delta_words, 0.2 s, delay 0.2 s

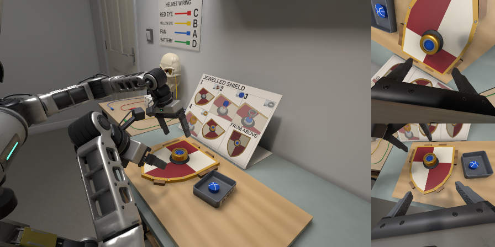R -101 336 472, 38 72 59, 85 0 -53, 108. L -23 351 659, 34 94 1, -74 26 62, 99. Base. Camera 471, 1 43 90, 100 -3 0

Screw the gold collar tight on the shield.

R right 0 tipaway 0 L left 12 up 19 away 34 tipaway 1 tipright 16 open 10 B500500500
